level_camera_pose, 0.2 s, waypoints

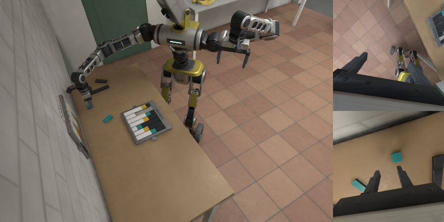R -537 916 887, 1 100 0, -45 1 89, 46. L 280 598 812, 0 100 0, -93 0 36, 110. Base. Camera 975, -4 75 66, 100 5 0
R366729472501600500455501589046 L570649453500600500407500536110 B500500500

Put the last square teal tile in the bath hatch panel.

R358730475500600500455500589046
